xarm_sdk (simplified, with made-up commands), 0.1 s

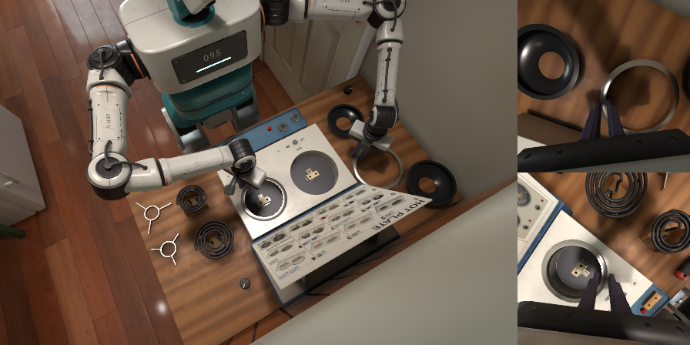R 390 -46 858, 0 0 -100, -86 -51 0, 22. L 454 377 797, 0 1 -100, 86 51 0, 13. Base. Camera 709 -153 1809, -34 16 -93, 47 88 -1
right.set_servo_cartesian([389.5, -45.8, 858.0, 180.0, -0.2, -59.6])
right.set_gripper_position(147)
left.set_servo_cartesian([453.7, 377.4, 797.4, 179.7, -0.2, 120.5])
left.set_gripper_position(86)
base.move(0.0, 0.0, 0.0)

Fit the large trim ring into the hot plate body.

right.set_servo_cartesian([389.0, -46.1, 857.1, 180.1, -0.2, -59.6])
right.set_gripper_position(180)
left.set_servo_cartesian([453.7, 377.4, 800.4, 179.7, -0.2, 120.5])
left.set_gripper_position(0)
base.move(-0.1, 0.0, 0.0)
